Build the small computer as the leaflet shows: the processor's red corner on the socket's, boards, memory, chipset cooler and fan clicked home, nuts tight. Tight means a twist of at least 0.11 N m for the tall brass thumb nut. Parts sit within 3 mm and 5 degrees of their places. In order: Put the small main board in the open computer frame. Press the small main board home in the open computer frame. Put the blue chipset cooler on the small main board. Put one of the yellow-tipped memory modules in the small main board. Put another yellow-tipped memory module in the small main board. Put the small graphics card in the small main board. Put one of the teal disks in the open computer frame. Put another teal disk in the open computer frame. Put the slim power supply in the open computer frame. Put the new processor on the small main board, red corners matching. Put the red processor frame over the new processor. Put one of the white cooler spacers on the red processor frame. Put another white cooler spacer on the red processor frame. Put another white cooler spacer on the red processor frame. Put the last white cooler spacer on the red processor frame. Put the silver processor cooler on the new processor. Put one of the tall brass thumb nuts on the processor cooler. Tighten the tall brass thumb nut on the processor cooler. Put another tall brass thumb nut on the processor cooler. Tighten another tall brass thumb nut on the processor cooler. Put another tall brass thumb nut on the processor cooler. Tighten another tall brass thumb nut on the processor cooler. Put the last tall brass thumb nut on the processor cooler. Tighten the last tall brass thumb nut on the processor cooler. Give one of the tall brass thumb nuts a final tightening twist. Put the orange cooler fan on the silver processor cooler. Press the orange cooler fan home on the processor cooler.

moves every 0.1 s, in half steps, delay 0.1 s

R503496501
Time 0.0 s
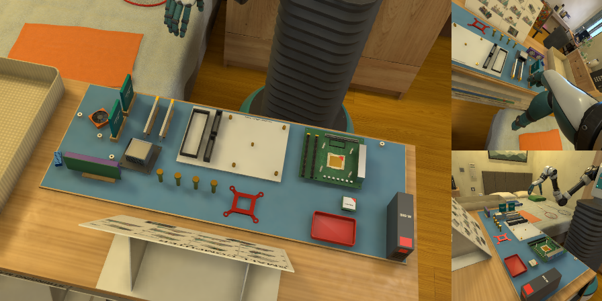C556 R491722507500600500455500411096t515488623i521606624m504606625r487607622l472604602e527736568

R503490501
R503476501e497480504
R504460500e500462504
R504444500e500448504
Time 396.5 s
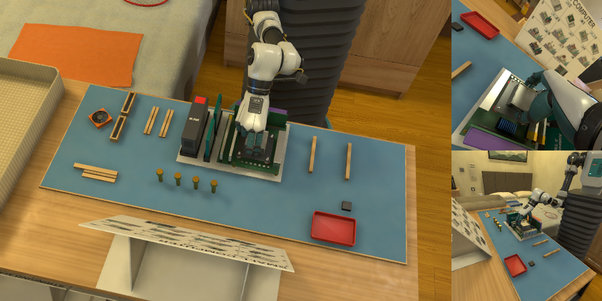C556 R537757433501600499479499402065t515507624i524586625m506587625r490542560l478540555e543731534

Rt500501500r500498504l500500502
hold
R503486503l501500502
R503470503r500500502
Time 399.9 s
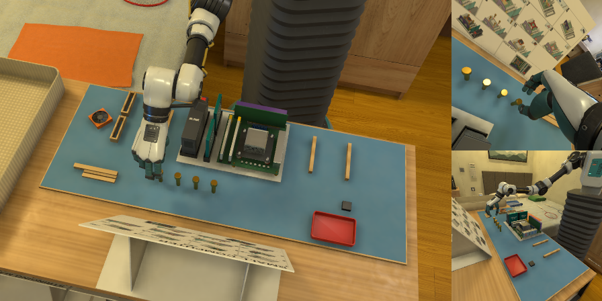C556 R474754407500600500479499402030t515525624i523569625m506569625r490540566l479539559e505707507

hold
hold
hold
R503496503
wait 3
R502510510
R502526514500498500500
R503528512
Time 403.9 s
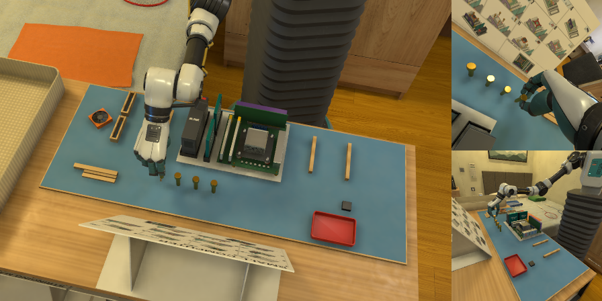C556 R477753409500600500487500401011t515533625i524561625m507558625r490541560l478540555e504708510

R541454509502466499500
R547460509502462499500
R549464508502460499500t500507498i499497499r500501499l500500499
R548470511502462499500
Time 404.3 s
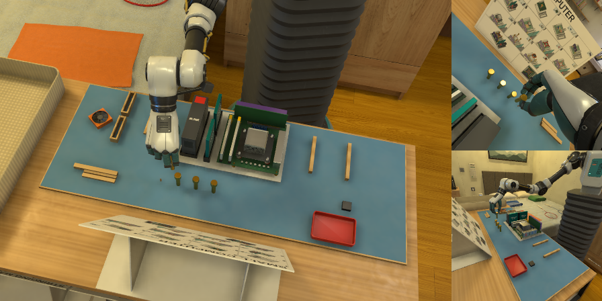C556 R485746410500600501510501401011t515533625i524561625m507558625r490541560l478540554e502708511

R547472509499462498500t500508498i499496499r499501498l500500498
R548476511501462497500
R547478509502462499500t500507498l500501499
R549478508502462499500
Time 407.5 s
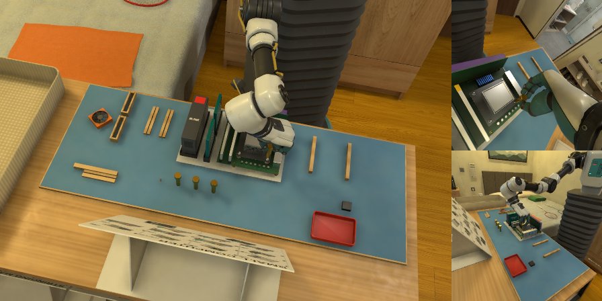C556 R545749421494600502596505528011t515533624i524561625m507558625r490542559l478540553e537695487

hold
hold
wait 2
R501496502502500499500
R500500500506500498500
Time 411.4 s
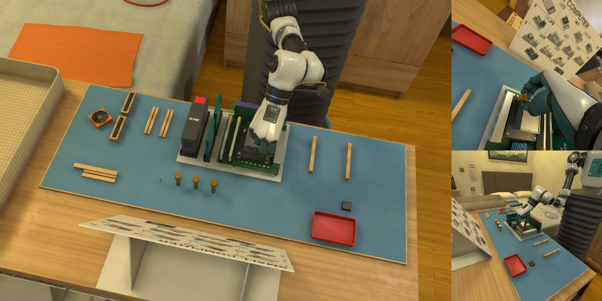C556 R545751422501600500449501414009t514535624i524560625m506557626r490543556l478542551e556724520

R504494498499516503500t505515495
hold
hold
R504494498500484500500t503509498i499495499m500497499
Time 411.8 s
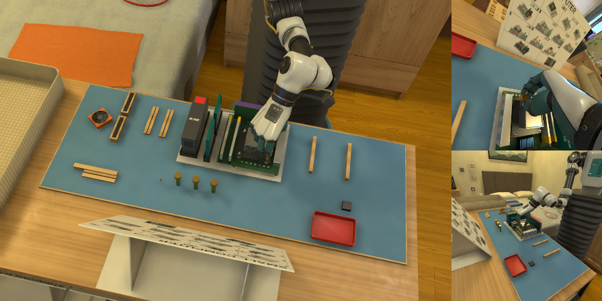C556 R545751422500600500443500418009t514535624i524560625m506556626r490543556l478542551e558723520

R504494500500464500500t500501500i500499500m500499500
R504496500500434500500t499498500i500502500m500502500
R504496500500408500500t499496500i500504500m500505500
R504496500500394500500t500496500i500504500m500505500
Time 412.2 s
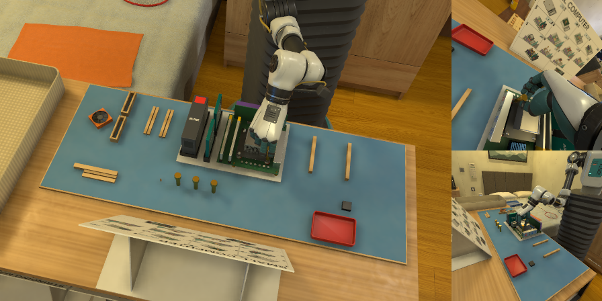C556 R545751422500600500482500402014t514532624i524563625m506559626r490543556l478542551e551726522

R503496501500390500500
R501498502500390500500i500499500
R500496500500392500500
R500496500499390498500i500499500m500503500r500498503l501498502
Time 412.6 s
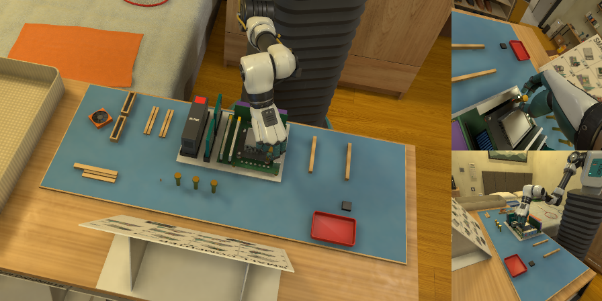C556 R545751421499600500556501417019t514529625i524564625m506562626r490543556l478542551e534723516

R501496502501392497500r500499503l501497503
R499496503502392499500i500501500m500502499r500498507l501498505
R501496502500394500500t501499500r500499505
R501494502499406498500r500500504l500500503
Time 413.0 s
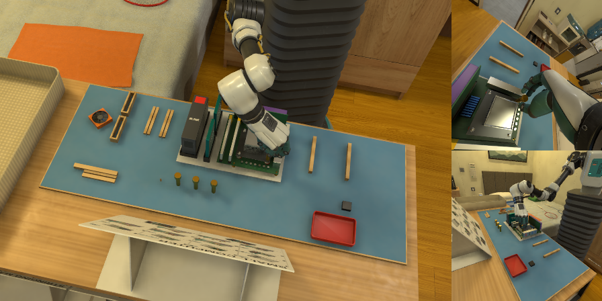C556 R545752421499600500598501480020t514529625i524564625m506564625r490541563l479539556e529711501

R503494501501420497500r500500502
R501494502500430500500r500500502l500500502
R502494504501456502500
R502496506501482502500r500500502l501500502
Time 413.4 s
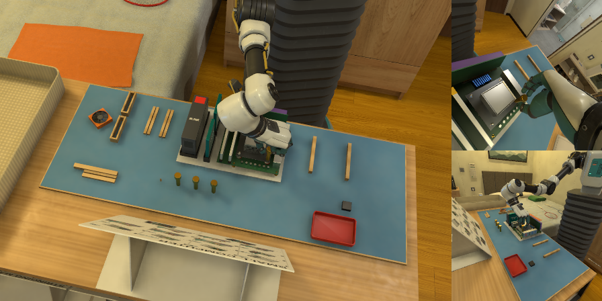C556 R545751421500600500596500527021t515528625i524565625m506565625r490541565l478539558e534697489

hold
hold
hold
R503496501500502500500t500506500i500495500m500496500
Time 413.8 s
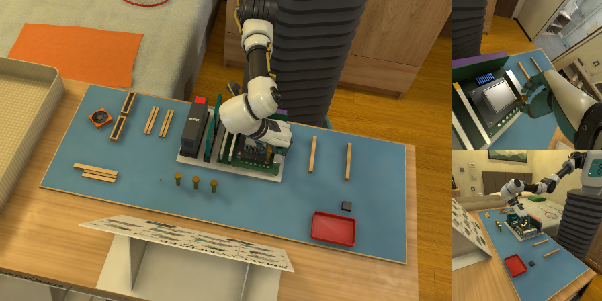C556 R545751421500600500596500528021t515528625i524565625m506565625r490541566l479539560e535696488

R503496501500504500500
R502496504500504500500i500495500m500496500
R502496504500504500500t500500499i500494500m500495500
R502496504500506500500
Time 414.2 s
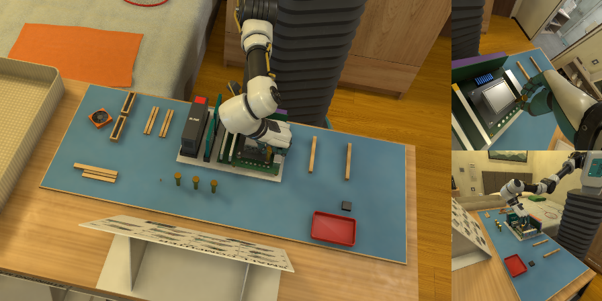C556 R545751421500600501597500526013t515532625i524559626m506560625r490541566l479539560e534697489

R502496504498510501500t500504499i500498499m500500499
R499496503498532501500t501512497i499497498m500499498r500500498l500501499
R499496503500558500500t502517495i498495497m500496497r500500497l500500497
R502496504500574500500t502517495i498492497m500494498l501500497
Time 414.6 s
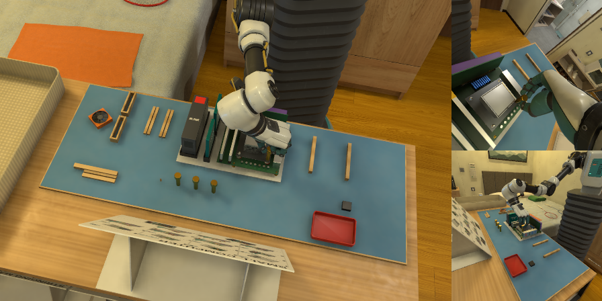C556 R545751421500600500600500504010t514535624i524559626m506560624r490541565l479539558e531705495

R503496503500590500500i498491497m500493498r500500497l501500497
R503496503500606500500t503514496r500500497l501501497
R503496503500612500500
R505496502498612501500r500500497l500500498
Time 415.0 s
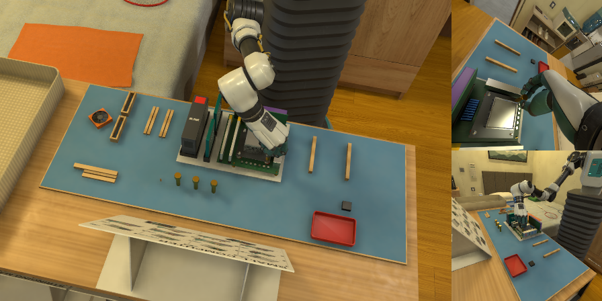C556 R545751421500600501579501438009t514535624i524559626m506559625r490541561l479540555e529719511

R505498502498612501500i498491497l500500498
R505496502500612500500
R503496501500614500500t503515495r500501497l500501498
R503498501500614500500
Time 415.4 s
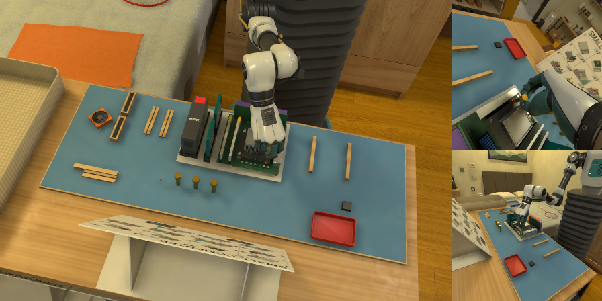C556 R545751422501600500511500401009t515534624i524559626m506559625r490541559l479540553e544726521

R503498501501614502500
R504496500501606502500
R504496500502570504500r499501499l500501499
hold
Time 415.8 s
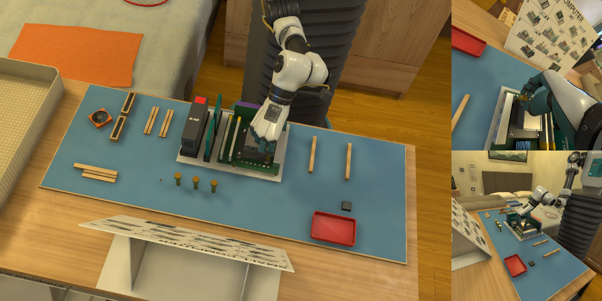C556 R545751422501600499445500416009t514534624i524559625m506559625r490542557l478541551e557724520

R503496501501506502500
Rt503513496i498492497m500495497r500501499
hold
R503496501500492500500t501507498i499496499m500497499
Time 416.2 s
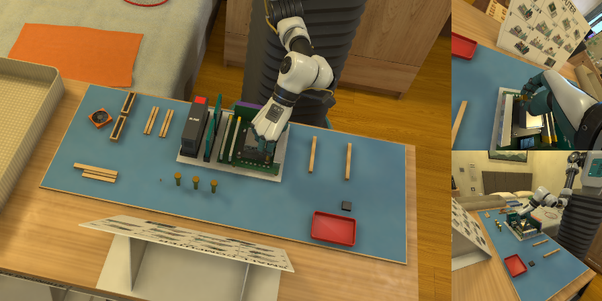C556 R545751422500600500443500418009t515534624i524559625m506559625r490543556l478542551e558723520

R503496501500476500500t499500500i501500500m500500501r500499500
R501496502500450500500t500498500i500502500m500502500
R501498502500420500500t500496500i500504500m500504500
R501498502500400500500t500496500i500505500m500505500
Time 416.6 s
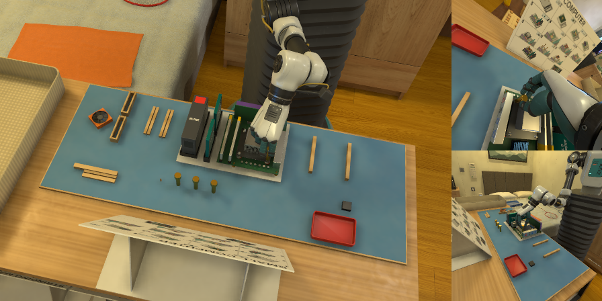C556 R545751421500600500473500404014t514532624i524561626m506561625r490542556l478542551e553725521

R501496502500390500500
R501496502500390500500i500502500r500500503l500500503
R501496502500390500500r500499503l500499503
R501496502499390498500t501500500i499500500r500499507l501498506
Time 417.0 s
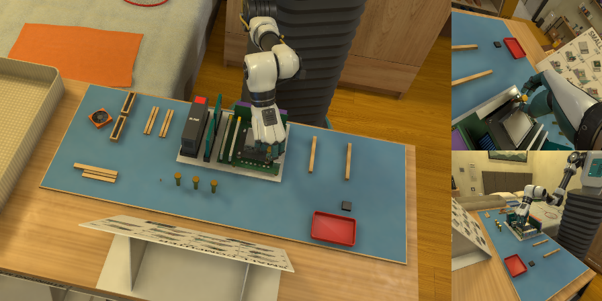C556 R545751421499600500547501412021t514529625i524565626m506564625r490541558l478541553e536724517

R501496502501390497500r500500504l500499503
R501496502501392497500r500500503l501498503
R501496502502392499500r500500502l501499503
R502496504502398499500r500500502
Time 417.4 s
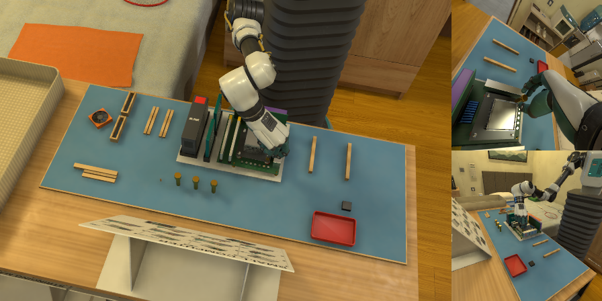C556 R545752421499600500595501470021t515529625i524565626m506565625r490541563l479539557e529713503

R503494503501412497500r500500502
R503494503499424498500r500500502l500500501
R502494504500440500500
R502494506500468500500
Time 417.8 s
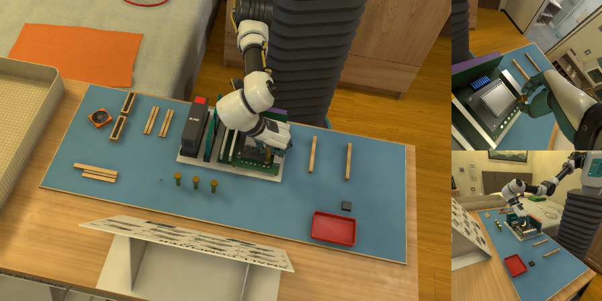C556 R545751421500600500597500524021t515529625i524565626m506565625r490541566l479539559e534698489

hold
hold
R501496502
hold
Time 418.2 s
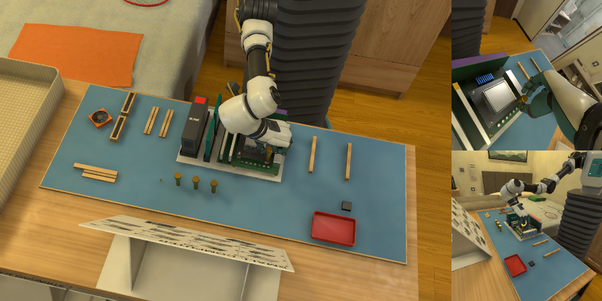C556 R545751421500600500596499528021t515529625i524565626m506565625r490541566l479539559e534696488

hold
Rt500505500i500494500m500495500
R502496504500502500500
R502496504500504500500t500505500i500493500m500495500
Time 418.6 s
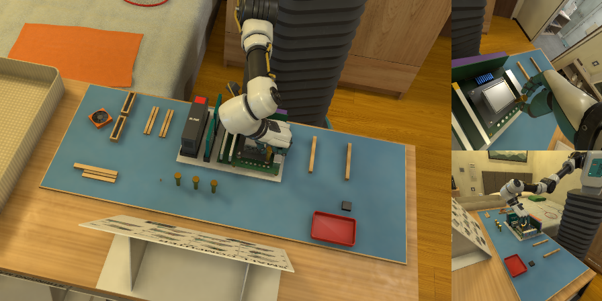C556 R545751421500600500596499527014t515532625i524561626m506561626r490541566l479539559e534696488

R502496504500506500500t500501500i500493500m500495500
R502496504500506500500i500499500m500494500
R502498504499510503500t500505499i499496499m500498499
R499498503499532503500t501512496i499494497m500497497r500500498l500501499
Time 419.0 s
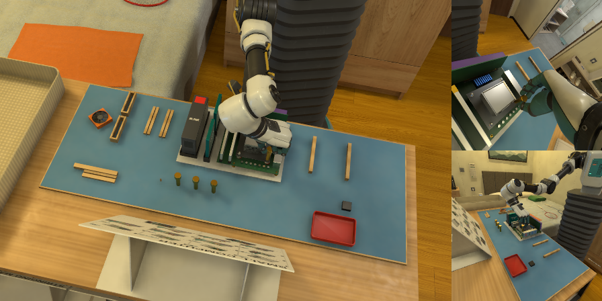C556 R545751421500600500597500523012t515531625i524559626m506558626r490541566l479539559e534698490

R499498503500558500500t502515496i499493497m500496497r500500497l501500497
R500496504499574498500t502515495i498492497m500494497
R502496504500590500500t503514496i498491497m500493497r500500497l501501497
R503496503500604500500t504516495i498490497m499492497r500500497l501500497
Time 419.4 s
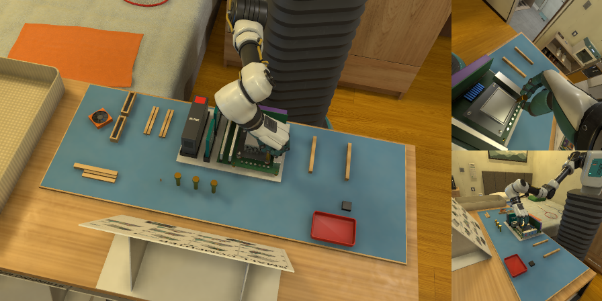C556 R545751421500600501596500473009t513535624i524558626m507559625r490541563l479539556e528712502

R503496503500610500500t504515495m499492496l500500498
R503496503498614501500r500500497l500500498
R503496503498616501500t505515495i497490496l500500498
R505496502498616501500
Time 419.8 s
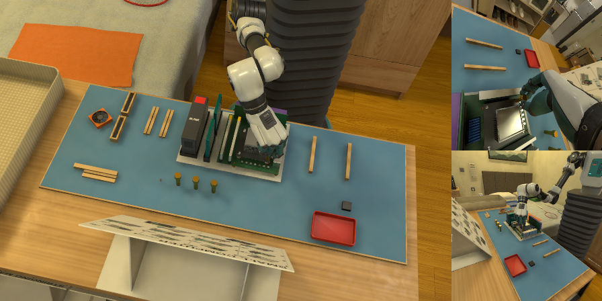C556 R545751421500600500549500413008t514535624i525558626m506558625r490541559l479539553e534724517

R505496502500614500500m500493497r500501498l500501498
R505496502501614502500
R503496501501614502500
R504496500501606502500i497489496m500494498r499501499l500501499
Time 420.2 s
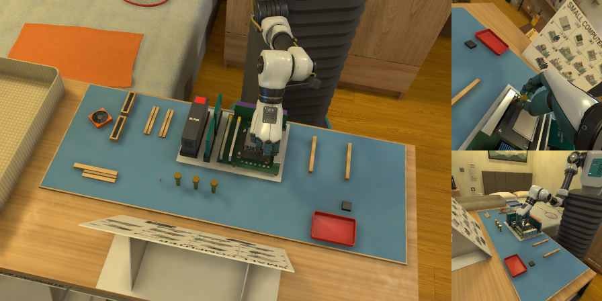C556 R545751422502600500471501404008t514534624i525558626m506557625r490541557l479540552e552725521

R504496500499570503500
hold
R503494501501506502500
Rt504514496i498490497m500496498r500501499l500501500
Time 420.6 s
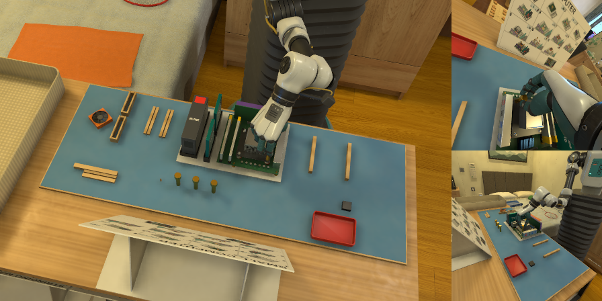C556 R545751422501600499443500418009t514534624i524558626m506557625r490542557l478541551e558723520

Rt504511496i498491497m500497498
R503496501501490502500t502506498i499496498m500498499
R503496501500476500500t500501500i499500500m500499500r500499501l500499500
R503496501500450500500t500498500i500502500m500502500
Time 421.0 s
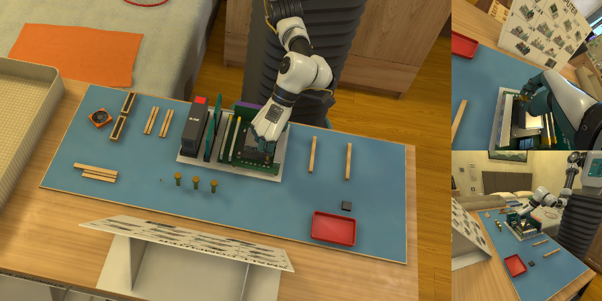C556 R545751421500600500449500414010t515533624i524559626m506557625r490543556l478542551e557724520

R503496501500420500500t500497500i500504500m500505500
R502498504500400500500t500495500i500507500m500507500r500500502l501500501
R502496504500392500500i499506499m500506500r500499504l501498503
R501496502500390500500t500498500i499503500m501503501l501498505
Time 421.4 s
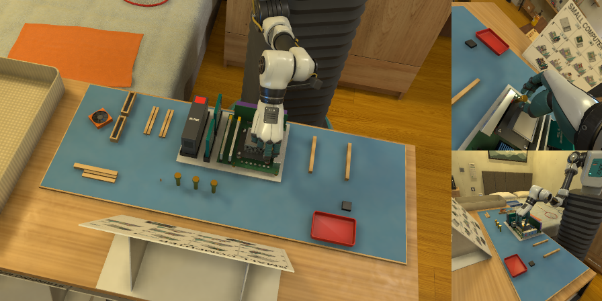C556 R545751421500600500510500401021t514528625i524565626m506564625r490541559l478540552e544726521

R501496502499390498500t501500500m501501500r500497504l500499503
R501498502501390497500i500499500r500498503l500500502
R501496502502390499500r500499503l501500502
R501496502499392498500t500501500l501500502
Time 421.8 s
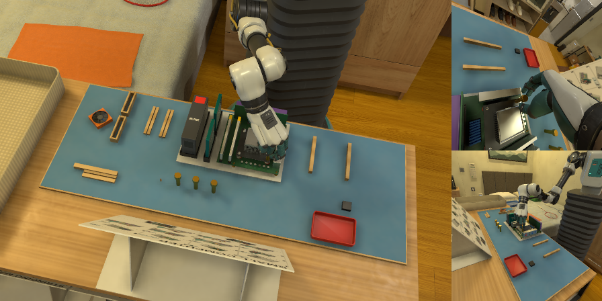C556 R545752421499600500577501437022t515528625i524565626m507565625r490539563l478539556e530720511

R501496502499390498500
R501496502501398497500r500501501l500500502
R502494504502414499500r500501501
R502496504500426500500r500501501l500500502
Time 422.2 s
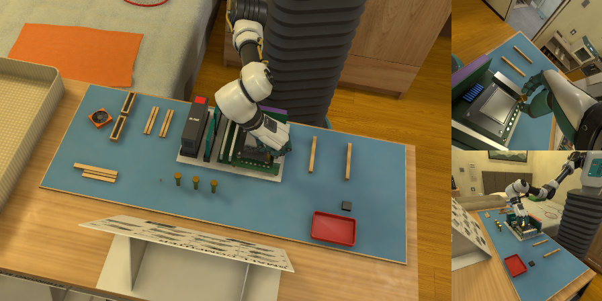C556 R545752421500600500600500502021t515529625i524565625m507565625r490540565l478539558e531705495

R502494504500442500500r500500501
R504494505500468500500r500500501
hold
R500496504
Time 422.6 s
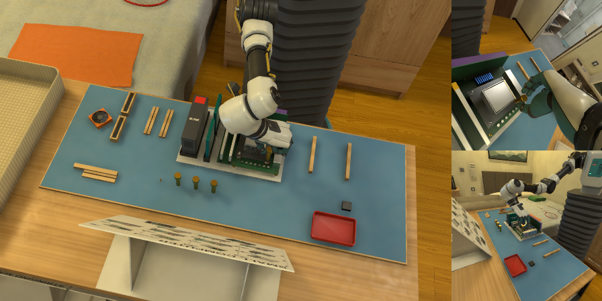C556 R545752421500600500596500529021t515529625i524565625m507565625r490540566l478539559e534696488

hold
hold
hold
R503496503500502500500t500505500i500495500m500495500
R503496503500504500500
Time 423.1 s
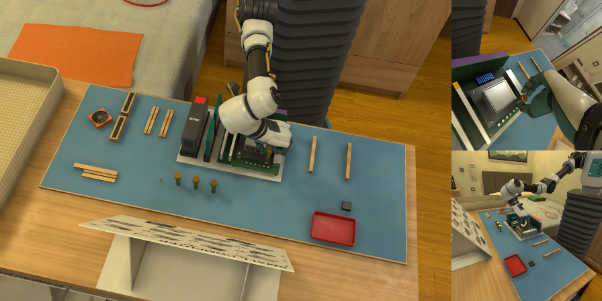C556 R545751421500600500596500528019t515530625i524564626m507564625r490540566l478539560e534696488

R502496504500504500500t500505500i500495500m500495500
R502496504500504500500t500500499i500494500m500495500
R502496504500506500500i500498500m500495500
R502498504500510500500t500506498i500498499m500499499
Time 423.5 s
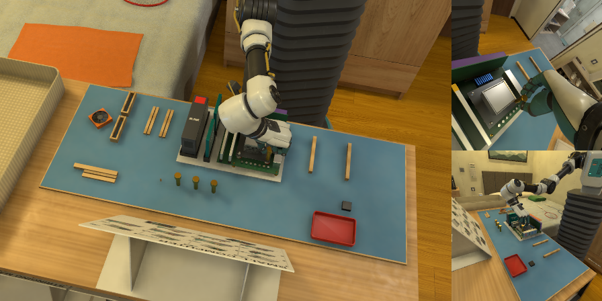C556 R545751421500600500597500525013t515531624i524559626m507559626r490540566l478539560e534698489

R499498503501532502500t501513497i499496498m499498498r500500498l501500498
R499496503501558502500t502518495i499494497m499495497r500500497
R502496504500576500500t502517495i498492497m499493497l501500497
R504496505497590499500t503515496r500500497
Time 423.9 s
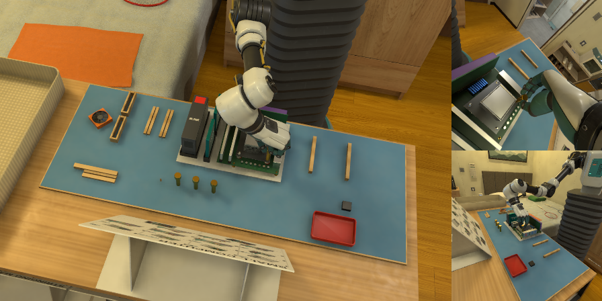C556 R545751421500600501598500482009t514535624i524559625m506559625r490540563l479539557e530708498

R503496503498604501500r500500497l501500497
R503496503500612500500r500500497
R505496502500612500500t503514495i498491497r500500497l500500498
R505498502500612500500r500501497l500500498
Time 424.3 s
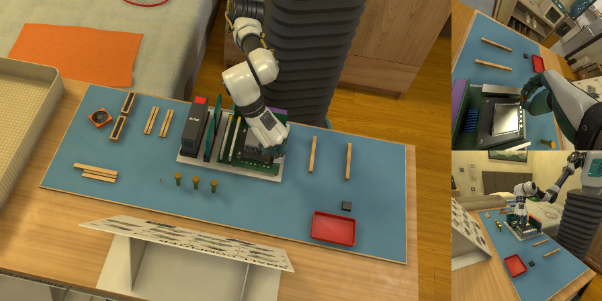C556 R545751422500600501565501424009t514535624i524559625m506559625r490540560l479539554e531722515

R504496500498612501500
R503496501498614501500r500501498l500501498
R503496501501614502500
R503496501501614502500
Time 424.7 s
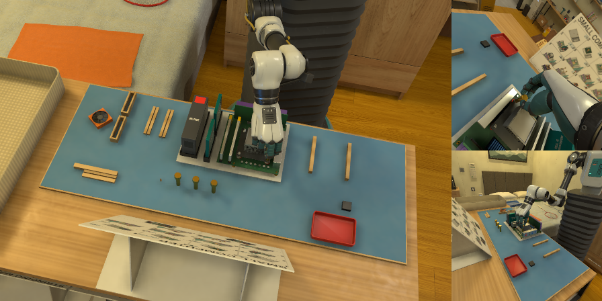C556 R545751422502600500490500400009t514535624i524559625m506559625r490541558l479540552e548726522

R503496501501606502500r499501499l500501499
R503496501500568504500
hold
R501496502501504502500r500502499l500501499
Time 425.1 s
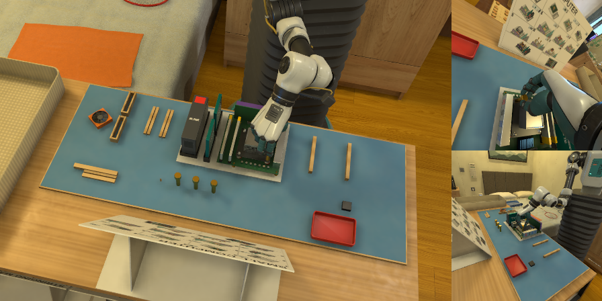C556 R545751422500600500443500418009t514535624i524559625m506559625r490542557l478541551e558723520

hold
hold
R503496501500484500500t501507498i499496499m500497499r500499500
R501496502500464500500t499500500i500500501m500501500l500499501
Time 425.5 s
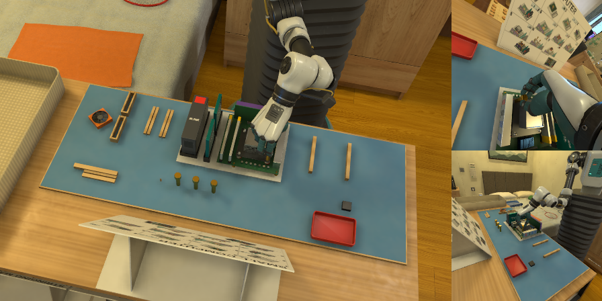C556 R545751422500600500446500416010t514534624i524559625m506559625r490543556l478542550e558724520

R501496502500434500500t500498500i500502500m500502500
R501498502500408500500t500496500i500504500m500504500
R501498502500394500500i500504499m500504500
R501496502500390500500
